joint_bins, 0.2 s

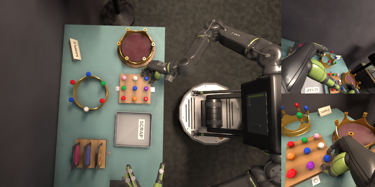R joints 39 40 -41 120 -162 85 -77, 539 -170 39, 41 44 -80, 74 -67 1, 22, tips 15 21 124, 15 72 125, 6 44 74, -10 41 66, -22 39 60. L joints 55 30 2 97 -104 82 -120, 549 192 324, 7 -95 -29, -100 -7 -1, 96, tips 15 12 123, 21 -106 124, 4 -106 125, -13 -107 122, -28 -104 102. Torso joints 359. Camera 568 6 1053, 0 -10 -100, -100 -1 0

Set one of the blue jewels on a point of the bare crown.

128 128 128 128 128 128 128 40 128 132 128 128 124 128 128 128 128 128 128 128 128 128 128 128 128 128 128 128 128 128 255 128 128 128 128 128 128 128 128 128 128 128 128 128 128 128 128
